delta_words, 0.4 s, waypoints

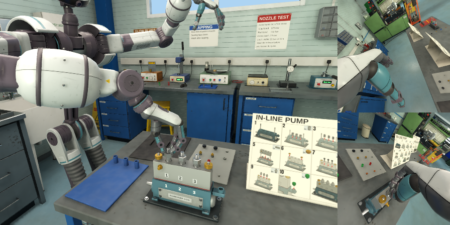R -12 330 613, 0 100 -1, 99 0 10, 8, tips 21 44 153, 34 72 155, 9 71 154. L 217 -91 1192, -1 100 0, -99 -1 10, 119, tips 21 14 152, 30 -130 154, 6 -130 154. Base. Camera 540, -1 32 95, 100 3 0

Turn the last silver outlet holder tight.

R down 8 cw 34 open 4t500501499i500500500m501511506 L right 1 down 1 near 1 B500500499
